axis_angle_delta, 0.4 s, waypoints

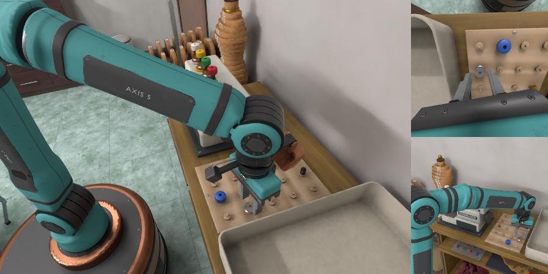R 508 -399 41, 0 0 -100, 2 100 0, 37. Camera 300 -634 530, 32 67 -67, 87 -49 -8

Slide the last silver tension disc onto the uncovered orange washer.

position: 0.1 0.2 -2.1; rotation: -0.42 0.16 -0.89 0.1
